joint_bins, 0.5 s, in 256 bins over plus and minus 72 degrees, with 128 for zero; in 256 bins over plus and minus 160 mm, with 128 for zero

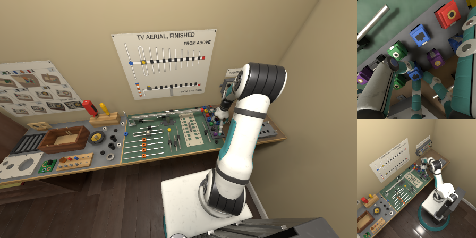R joints 30 31 108 0 42 64, 505 -254 38, 0 0 -100, -7 -100 0, 24, tips 0 -20 147, 111 -36 131, 11 16 147, -11 16 146, -113 -37 129. Torso joints 665. Base. Camera 17 168 758, 63 -15 -77, -23 -97 0

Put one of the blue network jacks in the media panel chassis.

128 123 128 128 133 128 25 128 146 110 120 131 135 120 113 114 136 113 115 136 131 135 128 128 128 128
